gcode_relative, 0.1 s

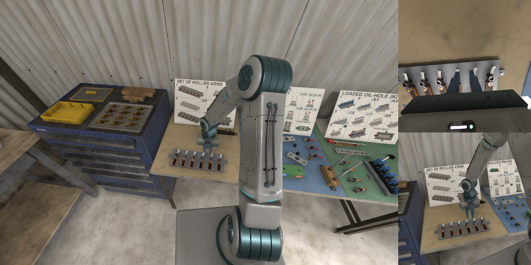R 486 62 61, 0 0 -100, -21 -98 0, 22. Base. Head -4 48. Camera 1 145 756, 67 -5 -74, -7 -100 0

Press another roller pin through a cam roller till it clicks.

G91 G1 X22.2 Y-19.6 Z0.1
